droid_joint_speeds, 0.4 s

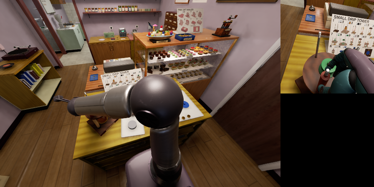R joints -44 15 5 104 -53 39 115, 469 344 286, 17 37 -91, 92 -39 1, 19, tips 15 23 124, 15 71 125, 7 44 74, -10 41 66, -22 40 59. Torso joints 705. Base. Camera 20 131 774, 68 -22 -70, -30 -95 0

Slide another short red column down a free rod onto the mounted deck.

[0.18, -0.27, 0.03, 0.04, 0.32, 0.03, -0.53, 0.77, 0.000, -0.004, 0.000, 0.000, 0.003, 0.000, 0.000, 0.000, 0.000, 0.000, 0.000, 0.000, 0.000, 0.000, 0.000, 0.000, 0.000, 0.000, 0.000]
